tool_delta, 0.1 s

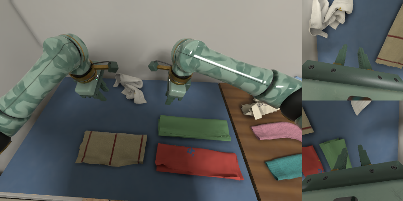R 67 414 336, -14 98 12, 8 -10 99, 30. L -176 390 337, 11 97 22, -8 23 -97, 30. Base. Head 0 52. Camera 1292, 0 79 62, 100 0 0

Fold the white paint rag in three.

R539517510501501500500 L466483498502500500500 B500500500 E500500
